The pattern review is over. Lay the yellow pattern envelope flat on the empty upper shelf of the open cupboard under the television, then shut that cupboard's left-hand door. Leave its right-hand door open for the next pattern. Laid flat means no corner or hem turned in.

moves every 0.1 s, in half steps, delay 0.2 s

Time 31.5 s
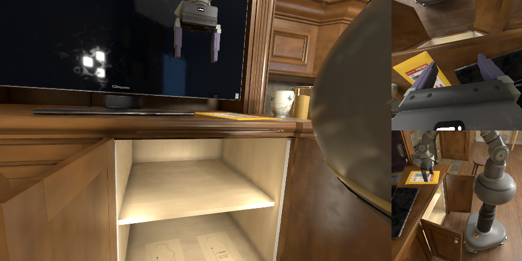C509 R498471382500600500403500476094e529355328

hold
R503500504502502501500
R510504519506510501500
R528510546516522504500e519504516
R544514579525538508500e535506527
R566516608535552516500e553508537
R579514631543564527500e566512541
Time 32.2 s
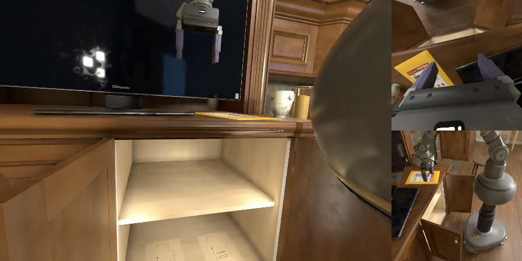C509 R499472384500600502402500479094e530356329

R591506642549572536500e580512541
R598494645551576549500e592512541
R598480636549574562500e601514536
R595468621545570573500e606514530
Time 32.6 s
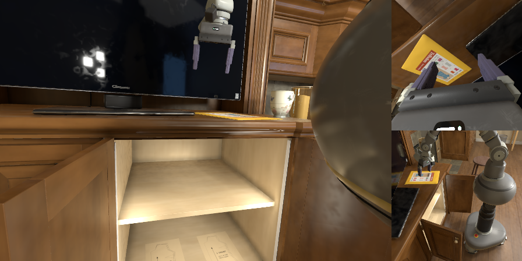C509 R510475403494597524401491510094e541358336

R590456601541562578500e607514519
R578446576535550581500e602514512
R567444553528540577500e590514504
R553446537521528567500e576510501
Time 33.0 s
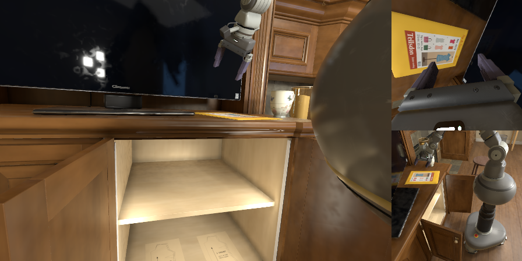C509 R529470429477577559430444545094e559360342

R541456521515518553500e559510499
R524470510509510534500
R512486504504504518500
R502494501503502508500
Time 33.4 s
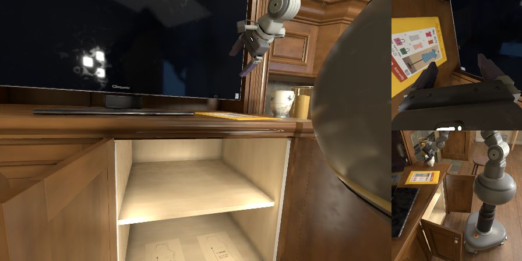C509 R540461436463555575469417546094e573362342

R502498501
hold
hold
hold
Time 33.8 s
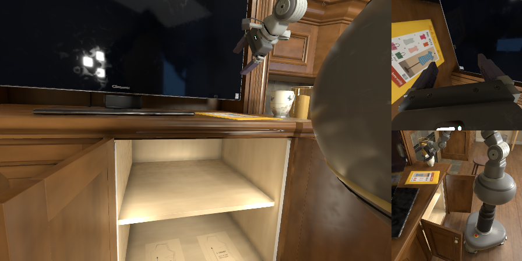C509 R541459437460550577477413544094e576363342

hold
R498506499
R500516500e498516499
R500532500e498532499
R500546500e500548500
R500558500e500556504
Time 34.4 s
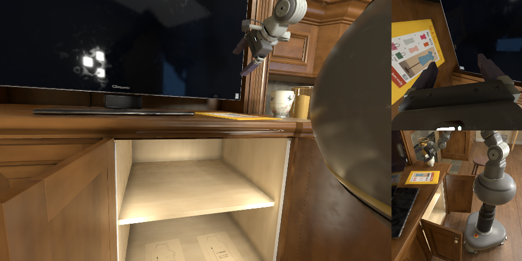C509 R541461437460550577477413544094e576364342

R500560500e500558504
R500560500e500556504
R499550497e500550500
R499548497e500548500
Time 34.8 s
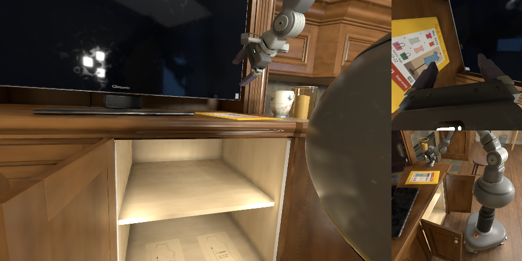C509 R541471437460550577477413544094e575373343

R501548498e500548500
R500550500e500550500
R500548500e500550500
R500548500e500550500
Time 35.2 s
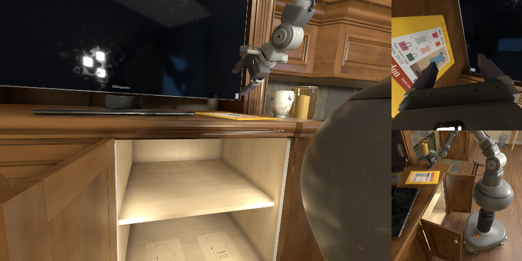C509 R541479437460550577477413544094e575382343

R500548500e500548500
R500546500e501548498
R500546500e499548497
R501540498e501546494
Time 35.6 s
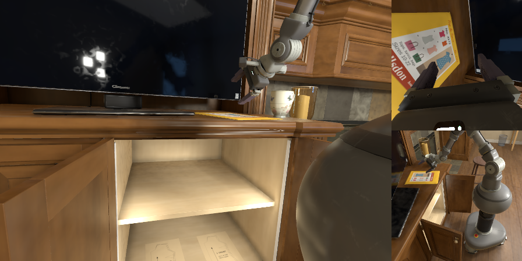C509 R541489437460550577477413544094e575391343

R501532498e499536493
hold
hold
hold
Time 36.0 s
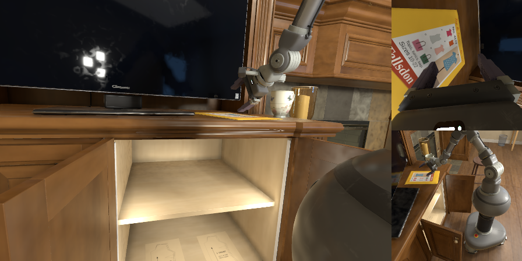C509 R541496437460550577477413544094e576399342

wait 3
R500502500
R500508500
R500512500
R500514500
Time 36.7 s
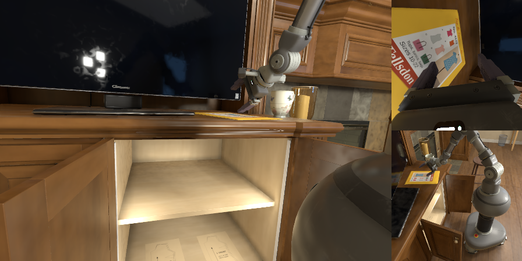C509 R541496437460550577477413544094e575399342

R500512500
R500514500
R500514500
R500514500
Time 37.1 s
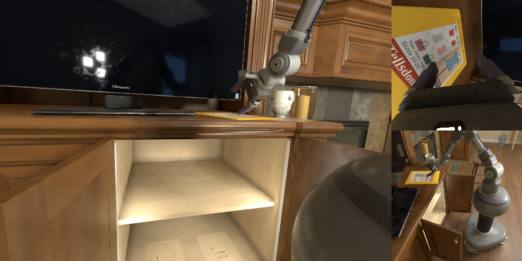C509 R541498437460550577477413544094e575401343

R500512500
R500512500
R500500500
hold
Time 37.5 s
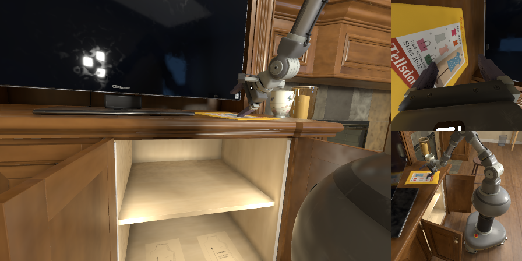C509 R541501437460550577477413544093e575402344

hold
hold
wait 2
R505502491
R512504477
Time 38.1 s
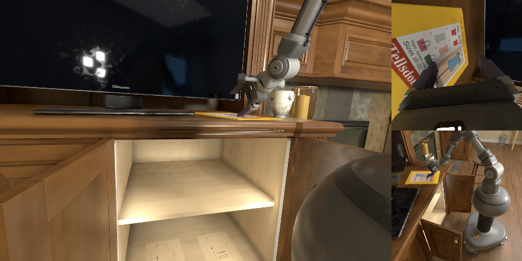C509 R541501437460550577477413544094e575402344

R526506450
R540506424
R549506406
R552504399
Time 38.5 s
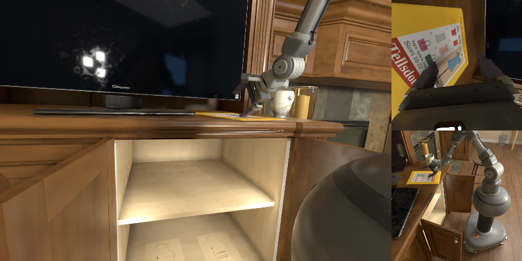C509 R544501432460549577477413543093e576401343

R552506399
R552504399500498500487
R553492397510494507500
R555480393524490515477e562500471
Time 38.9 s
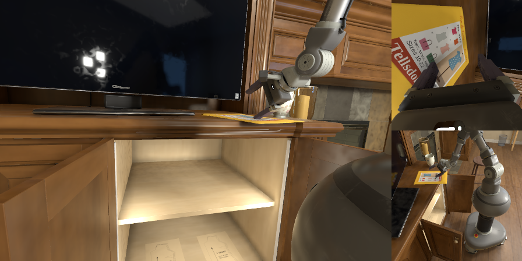C509 R553501415460549578477413543093e581395336

R556476387534488522500e582522482
R555480385539486525500
R555484385540486527500
R553488390541486526500
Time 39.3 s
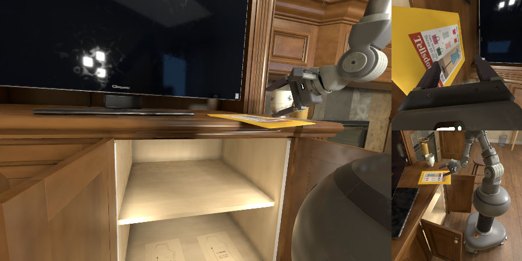C509 R562498396452534581483406529070e590394330

R544504406534488522500
R533520427525490517500
R520522456
hold
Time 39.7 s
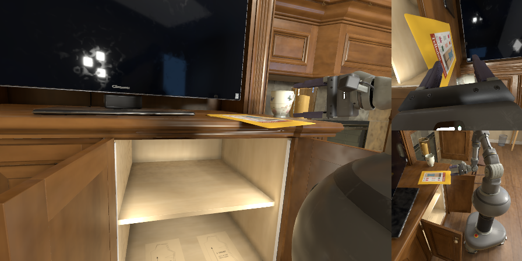C509 R570496379444511582494401509070e610406329

hold
hold
hold
R500518500500504500500
R501540503500510500500
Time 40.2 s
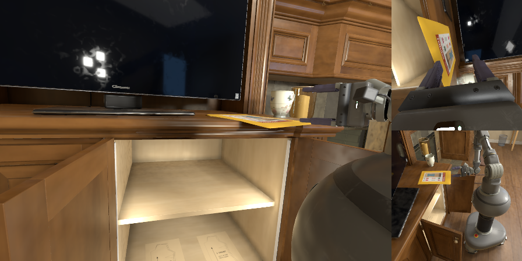C509 R573499374442504581498400503070e617413329

R502568510500516500500
R499580520500520500490
R487566538500516500500
R474540554500510500472
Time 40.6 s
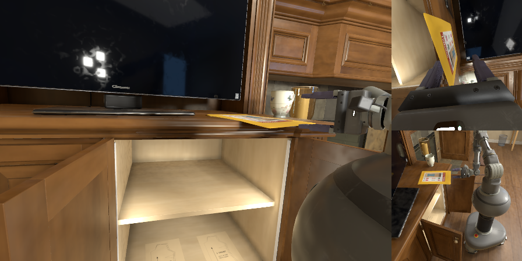C509 R573503374445504583498400503070e620420332

R463512567499504497500
R461496567496502498475
R468490558
R476490542
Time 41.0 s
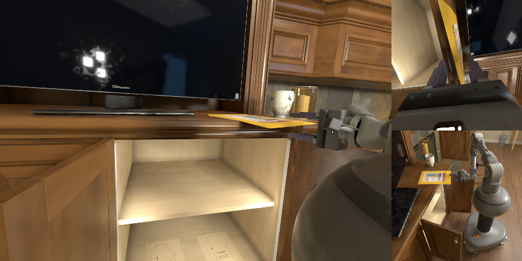C509 R569514383452503588498400503042e620431338

R488492523498500499500
hold
hold
R500500500500500500465
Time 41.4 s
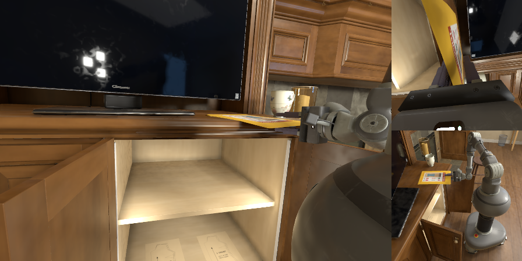C509 R565513391452505588498400504035e615428341

hold
hold
hold
hold
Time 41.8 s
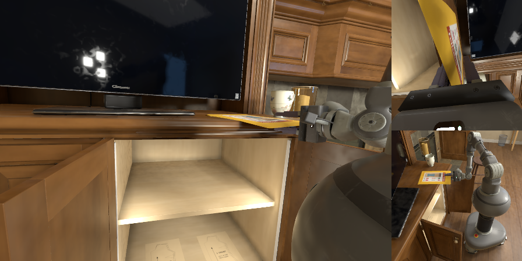C509 R565513392452505588498400504034e615428341

hold
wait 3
R504498479500496500500
R509496457499490497500
R513494428497480496500
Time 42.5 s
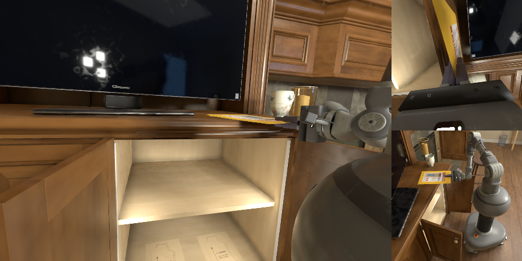C509 R565513392452505588498400504006e615428341

R510494411497470496500e514476473
R496494412496462498500
R481498425496456498500
R468498436497454496500
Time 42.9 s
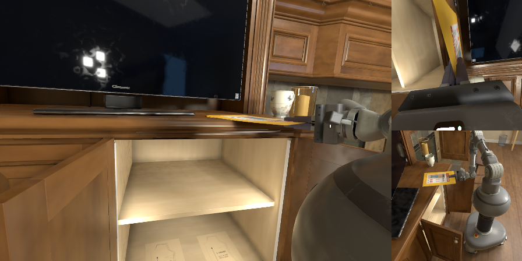C509 R566512382444507583495400505006e617425338

R463500440497452496500
R463500440497450496500
R463500440497450496500
R460500443497450496500
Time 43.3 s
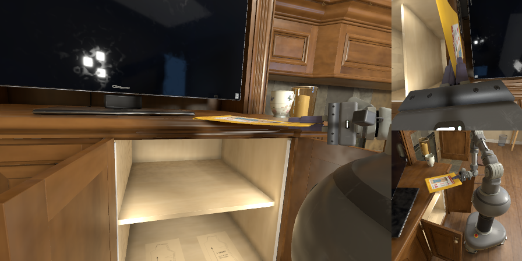C509 R562511369425510565492400505006e616422337

R458502447497452496500
R450504454497452496500
R444506460498452495500
R442508463500452496500
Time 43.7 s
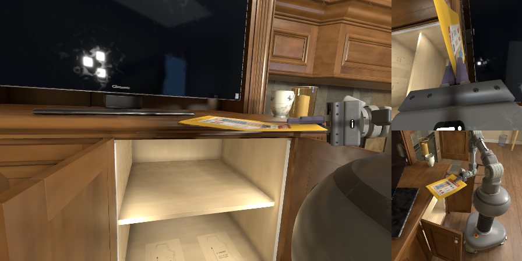C509 R555512358408512537488401504006e612420339

R441508465500452496500
R443508466500452496500
R447506468500454496500
R457506475500464496500
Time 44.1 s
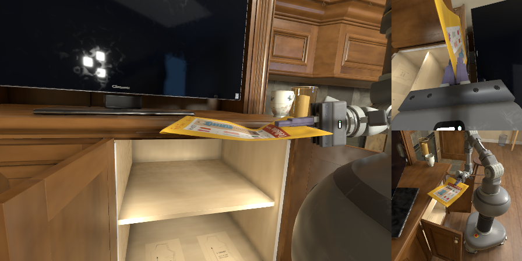C509 R545513352402515509485401501006e604420345

R469504482500474496500
R481502488499486497500
hold
R499500497500498500500
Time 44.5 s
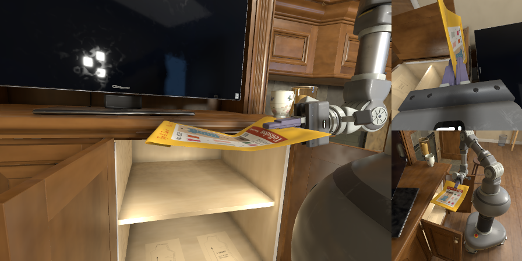C509 R537514347402517488483402497006e595420350

hold
hold
hold
hold
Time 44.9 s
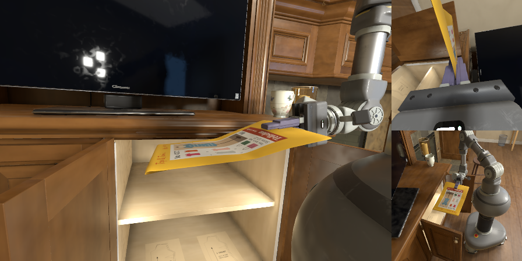C509 R537514347402518487483402497006e594420350

hold
hold
hold
hold
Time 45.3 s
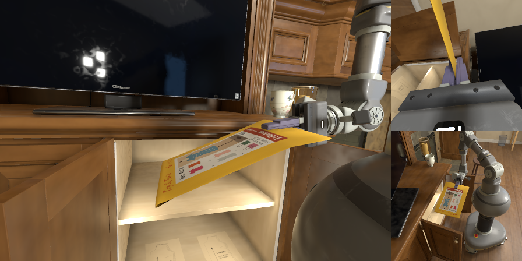C509 R537514347402518487483402497006e594420350

hold
hold
hold
hold
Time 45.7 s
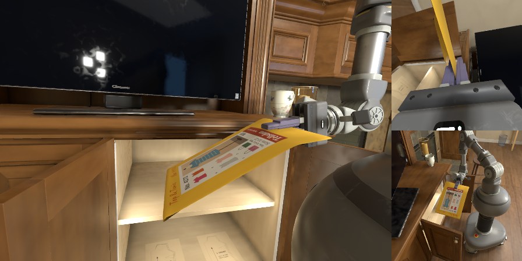C509 R537514347402518487483402497006e594420350

hold
hold
hold
hold
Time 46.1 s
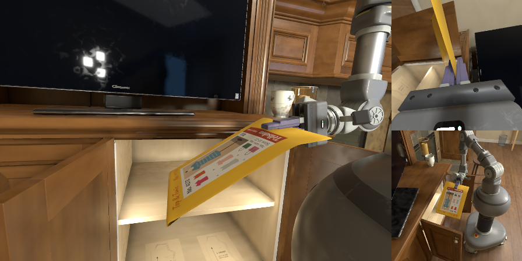C509 R537514347402518487483402497006e594420350

hold
hold
hold
hold
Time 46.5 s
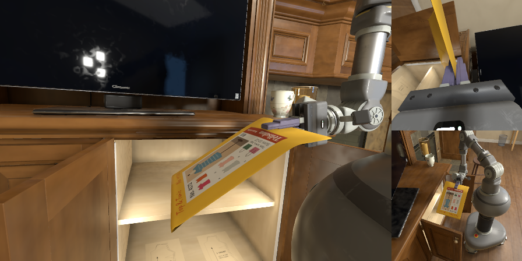C509 R537514347402518487483402497006e594420350

hold
hold
hold
hold
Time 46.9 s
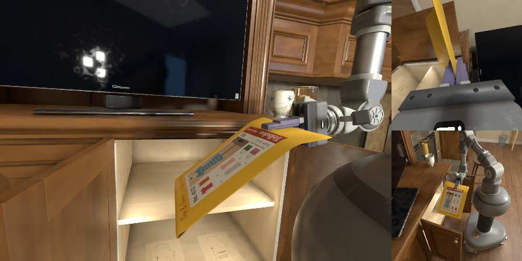C509 R537514347402518487483402497006e594420350

hold
hold
hold
hold
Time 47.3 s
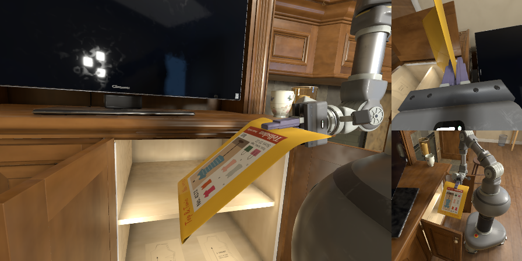C509 R537514347402518487483402497006e594420350

hold
hold
hold
hold
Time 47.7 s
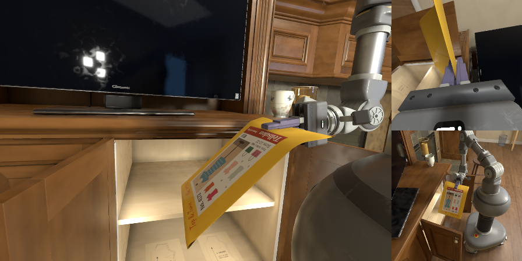C509 R537514347402518487483402497006e594420350

hold
hold
hold
hold
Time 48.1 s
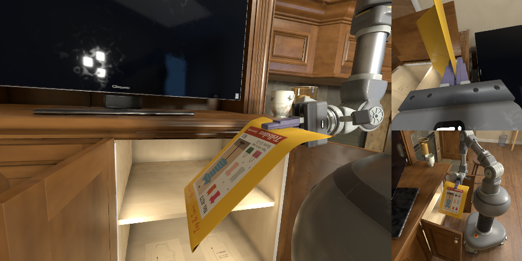C509 R537514347402518487483402497006e594420350

hold
hold
hold
hold
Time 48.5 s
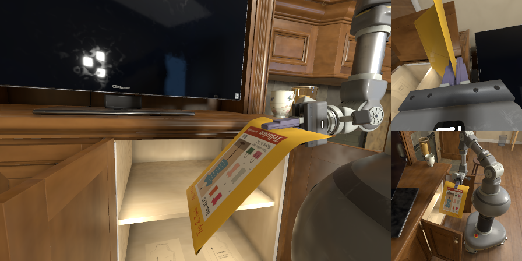C509 R537514347402518487483402497006e594420350

hold
hold
hold
hold
